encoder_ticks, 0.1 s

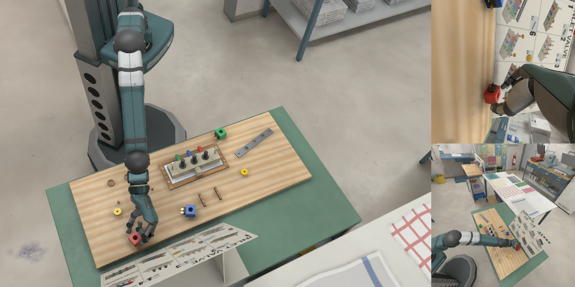R joints 57 54 74 -8 -58, 476 -667 53, -13 -72 -68, 97 -24 7, 26, tips 15 19 124, 15 76 125, 6 43 73. Torso joints 595. Base. Camera 791 -979 1264, -17 51 -84, 90 44 8
2692,2663,2889,1958,1393,26,15,19,124,15,76,125,6,43,73,595,0,0,2048

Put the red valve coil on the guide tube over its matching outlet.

2691,2677,2889,1944,1393,20,15,22,124,15,71,125,6,43,74,595,0,0,2048
